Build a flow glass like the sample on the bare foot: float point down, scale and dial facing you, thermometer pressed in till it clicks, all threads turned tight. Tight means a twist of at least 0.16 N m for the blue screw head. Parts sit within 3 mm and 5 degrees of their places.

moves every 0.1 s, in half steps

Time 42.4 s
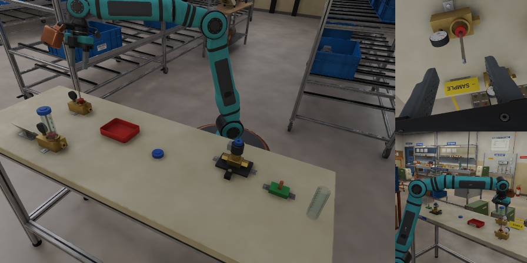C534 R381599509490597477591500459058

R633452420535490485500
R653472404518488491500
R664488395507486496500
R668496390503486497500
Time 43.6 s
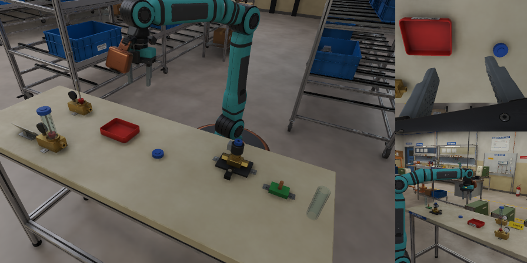C534 R456594460497600491598501479058

R672500387501486496500
R672498387499486496500
R672500387500486498500
R672500387500486498500
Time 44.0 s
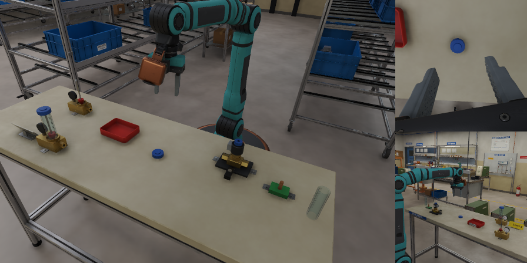C534 R482594442498600492599501486058

R674500387500486498500
R674500387501486498500
R672500387501486496500
R672500387501486496500
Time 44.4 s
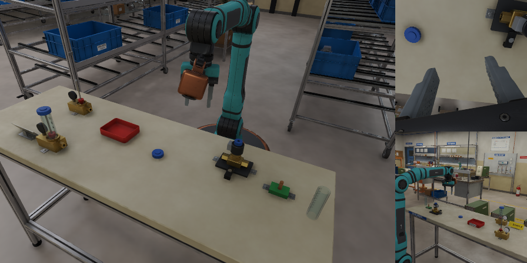C534 R508594425498600493600501493058

R672500387501484496500
R672500387501484498500
R672500387501484498500
R672500387501486498500
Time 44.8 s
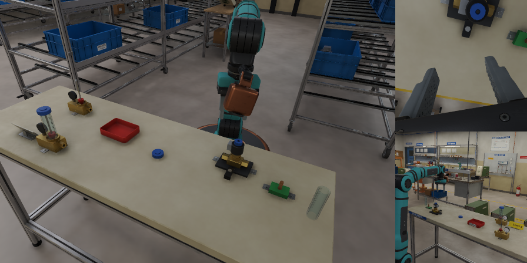C534 R534594407499600494600501501058

R674500387501486498500
R674500387501486498500
R672502387501486498500
R670504388501486498500
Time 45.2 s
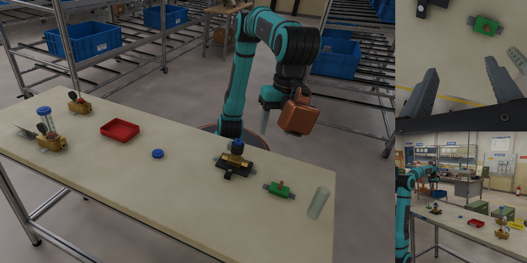C534 R561594390499600496600501509058

R665514393501486498500
R656530399503486497500
R637562412503488497500
R614590426505490497500
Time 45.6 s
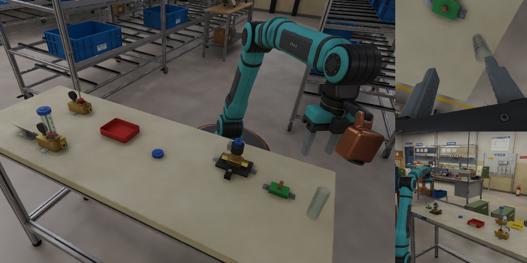C534 R585599375499600497599501515058

R582610447
R555612464504496499500
R530592480
R515564492502498500500
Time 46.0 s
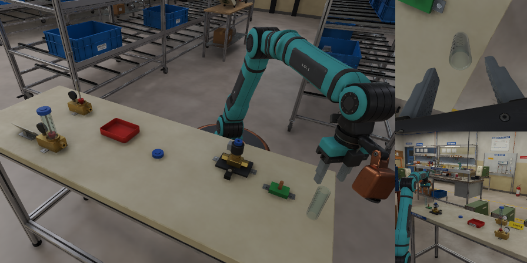C534 R594616368499600500598501517058

R506534499
hold
hold
hold
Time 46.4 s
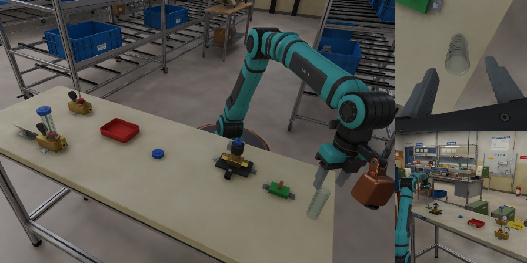C534 R594619368500600500598500518058

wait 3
R497496503
R494496501
hold
hold
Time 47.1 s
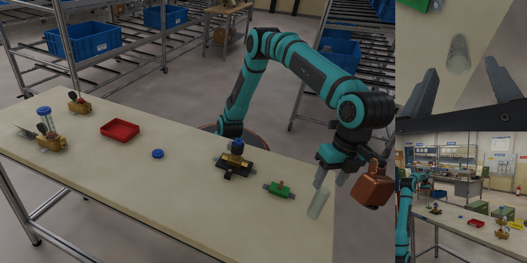C534 R594619368500600500598500518058

R497498503
hold
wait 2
R499512502
R496528501
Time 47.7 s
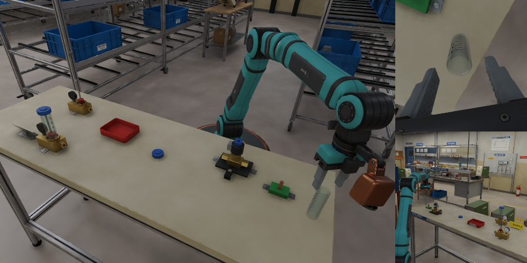C534 R594620368500600500598500518058

R494548501
R492558502
R494552501
R497536503
